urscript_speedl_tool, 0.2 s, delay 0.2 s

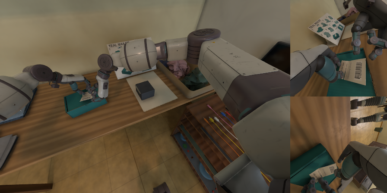R -340 463 412, -86 50 5, 31 60 -73, 14, tips 21 35 153, 23 85 155, 9 55 93. L -431 496 485, 3 100 3, -52 4 -85, 21, tips 25 -40 152, 30 -82 155, 6 -81 155. Base. Camera 591, 0 76 66, 100 0 0

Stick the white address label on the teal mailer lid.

speedl(in_tool([0.090, -0.076, -0.179, 0.00, 0.00, 0.00]), a=5) # right
rq_move(194) # right
set_thumb([0.000, -0.039, 0.000]) # right
set_index([-0.004, 0.031, 0.000]) # right
set_middle([0.000, 0.000, 0.000]) # right
speedl(in_tool([0.051, 0.019, -0.105, 0.00, 0.00, 0.00]), a=5) # left
rq_move(183) # left
set_thumb([-0.003, 0.006, 0.003]) # left
set_index([0.000, 0.000, 0.000]) # left
set_middle([0.000, 0.000, 0.000]) # left
set_base([0.001, 0.001, 0.00])
